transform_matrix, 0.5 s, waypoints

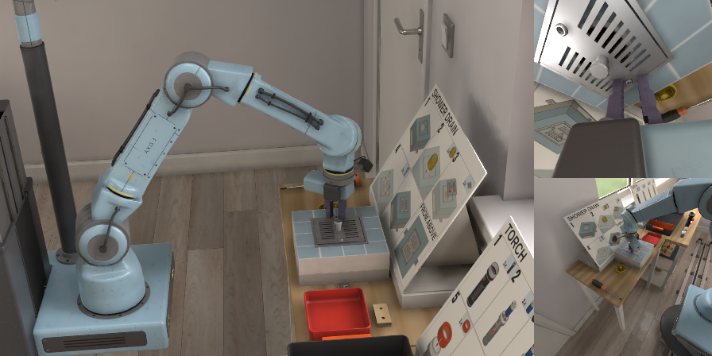R 582 -12 88, 0 0 -100, -83 55 0, 18. Base. Camera 404 -1583 1078, 1 87 -49, 100 -5 -5
matrix: -0.555 -0.832 -0.001 0.582 -0.832 0.555 0.002 -0.012 -0.001 0.002 -1.000 0.088; gripper: 0.018
base: 0.000 0.000 0.000

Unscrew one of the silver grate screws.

matrix: -0.991 0.132 0.000 0.574 0.132 0.991 0.002 -0.015 0.000 0.002 -1.000 0.089
